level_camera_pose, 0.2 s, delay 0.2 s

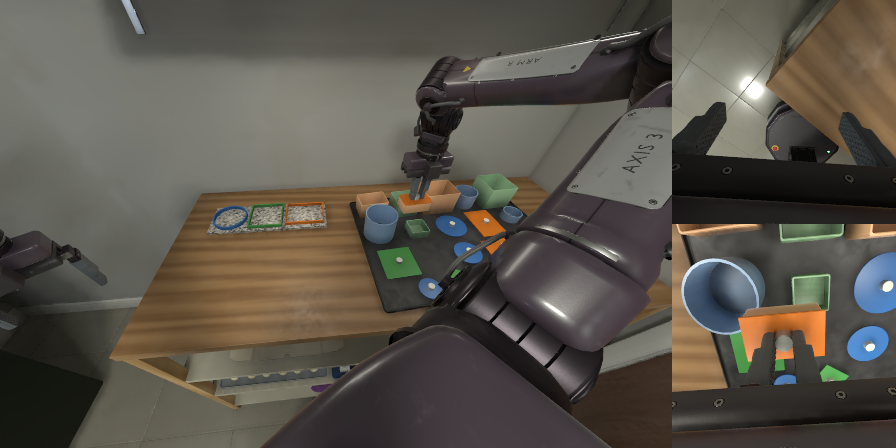R 228 379 507, 0 100 0, 98 0 18, 16. L -492 370 191, 0 100 0, 74 0 67, 110. Base. Head -42 44. Camera 554, 0 70 72, 100 0 0
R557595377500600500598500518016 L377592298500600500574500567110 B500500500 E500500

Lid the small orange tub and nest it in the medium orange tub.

R541596398500600501598500519000 E501500
